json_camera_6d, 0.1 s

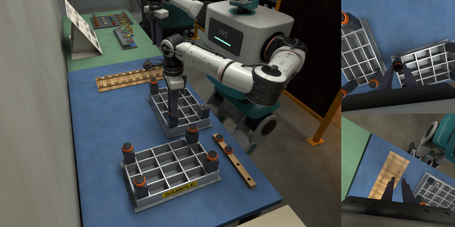R -68 -354 1185, 0 77 64, 65 48 -58, 24. L 8 -12 897, 0 77 64, -21 -63 75, 32. Base. Camera 687, 0 -76 -64
{"right": {"position": [-0.068, -0.354, 1.185], "rotation": [0.757, -0.417, 0.504, 0.654, 0.482, -0.584], "gripper": 0.024}, "left": {"position": [0.008, -0.012, 0.897], "rotation": [-0.978, 0.133, -0.161, -0.209, -0.628, 0.750], "gripper": 0.032}, "base": [0.000, 0.000, 0.000]}

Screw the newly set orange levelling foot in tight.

{"right": {"position": [-0.068, -0.354, 1.185], "rotation": [0.757, -0.417, 0.503, 0.654, 0.482, -0.584], "gripper": 0.024}, "left": {"position": [0.007, -0.010, 0.899], "rotation": [-0.978, 0.140, -0.155, -0.209, -0.626, 0.751], "gripper": 0.046}, "base": [0.000, 0.000, 0.000]}
